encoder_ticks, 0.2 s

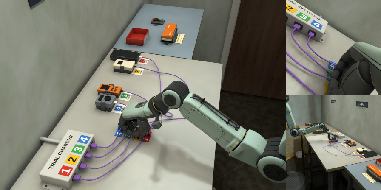R joints -12 8 103 6 -70 -5, 621 160 860, 6 6 -100, 95 31 7, 0, tips 23 46 130, 25 63 132, 8 53 90, -13 49 80. Torso joints 675. Base. Camera 84 643 1620, 56 -55 -62, -70 -71 1
1910,2140,3218,2116,1250,1987,0,23,46,130,25,63,132,8,53,90,-13,49,80,675,0,0,2048

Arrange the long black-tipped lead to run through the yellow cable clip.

1913,2141,3217,2124,1249,1979,0,23,54,125,27,55,127,8,52,86,-13,49,76,675,0,0,2048
